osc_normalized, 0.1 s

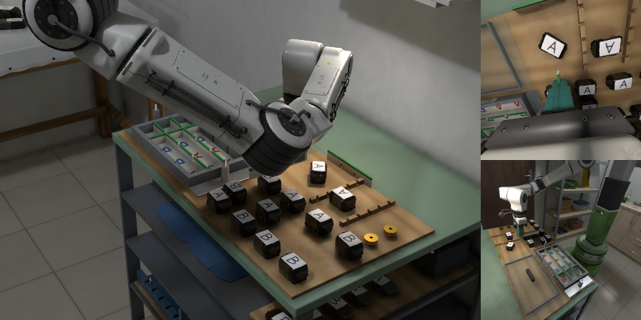R 806 92 97, 1 0 -100, 7 -100 0, 3. Base. Camera 73 -993 871, 41 75 -52, 88 -47 1

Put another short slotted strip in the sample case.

[-0.055, 0.140, 0.022, -0.004, -0.019, 0.013, 1.00, 0.000, 0.000, 0.000]
